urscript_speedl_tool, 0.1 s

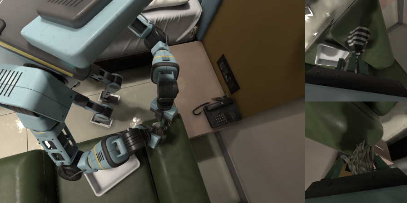R 64 764 113, 45 85 26, -81 27 53, 81. L 91 755 156, 0 90 -44, 80 -26 -53, 6. Camera 1049, 6 94 33, 100 -6 0

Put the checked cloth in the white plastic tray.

speedl(in_tool([0.000, 0.000, 0.000, 0.00, 0.00, 0.00]), a=5) # right
rq_move(85) # right
speedl(in_tool([0.000, 0.000, 0.000, 0.00, 0.00, 0.00]), a=5) # left
rq_move(247) # left
